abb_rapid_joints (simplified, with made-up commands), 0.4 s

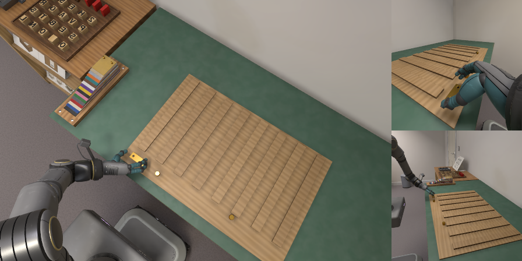R joints -37 23 20 130 105 -73 26, 395 159 896, 72 3 -69, 15 -98 11, 66, tips 12 0 104, 18 78 106, 3 79 106. Torso joints 511. Base. Camera 333 -97 1702, 30 17 -94, 58 -81 4
MoveAbsJ [-36.6,23.0,19.5,129.6,104.6,-73.2,26.0], v10, fine, tool0;
g_MoveTo 65.8;
Set_thumb [12.3,0.2,104.5];
Set_index [17.8,78.1,105.5];
Set_middle [3.0,79.0,105.7];
Set_torso [511.1];
Set_base [0.0,0.0,0.0];

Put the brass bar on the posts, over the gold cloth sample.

MoveAbsJ [-36.6,24.0,19.2,129.4,103.9,-72.9,26.8], v10, fine, tool0;
g_MoveTo 66.0;
Set_thumb [12.3,-0.3,104.5];
Set_index [17.8,78.3,105.5];
Set_middle [3.0,78.8,105.7];
